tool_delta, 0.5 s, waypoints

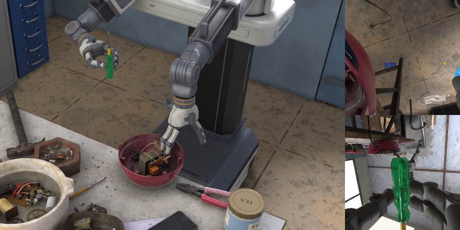R -156 875 1439, 56 0 -83, 83 -1 56, 15, tips 0 -17 145, 12 15 146, -12 15 146. L 89 948 1113, 5 99 -12, 78 3 62, 126, tips 0 76 145, 12 -74 146, -12 -74 146. Camera 1753, 4 60 80, 100 -6 0

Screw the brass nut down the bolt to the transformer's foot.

R500500500500500500485t500524488i500485495m500484493 L499500502500500500500t500500500i500500500m500500500
